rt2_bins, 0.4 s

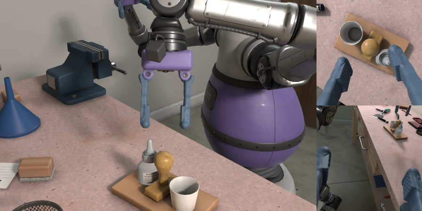R 412 -56 247, -31 91 -27, 95 30 -9, 100. L 410 566 163, 7 34 -94, 99 -11 4, 53. Camera 489 1107 447, -11 -90 -42, -99 12 0

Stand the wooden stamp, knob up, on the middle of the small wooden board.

0 128 128 128 128 128 128 0 127 125 137 128 128 128 120
